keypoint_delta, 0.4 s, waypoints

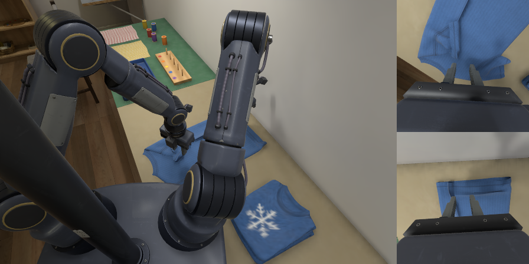R 179 675 707, 11 98 17, 48 10 -87, 32. L -82 665 497, 0 99 11, 85 6 -52, 32. Base. Camera 1559, -1 75 66, 100 2 0

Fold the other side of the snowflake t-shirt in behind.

R500499499 L500499499 B445478500
